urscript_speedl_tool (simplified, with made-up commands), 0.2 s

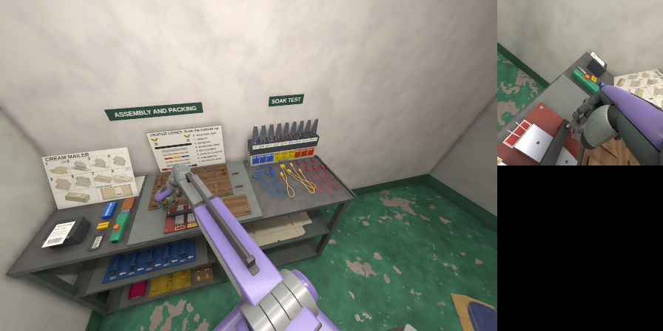R -407 711 553, 0 100 0, -97 0 -25, 9, tips 15 36 122, 24 60 122, 6 59 123, -8 29 65, -17 31 57. Base. Camera 1618, 0 62 78, 100 0 0

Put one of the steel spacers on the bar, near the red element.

speedl(in_tool([-0.006, 0.010, 0.024, 0.04, 0.02, -0.01]), a=5)
rq_move(255)
set_thumb([0.000, 0.000, 0.000])
set_index([0.000, 0.000, 0.000])
set_middle([0.000, 0.000, 0.000])
set_ring([0.000, 0.000, 0.000])
set_little([0.000, 0.000, 0.000])
set_base([0.000, 0.000, 0.00])
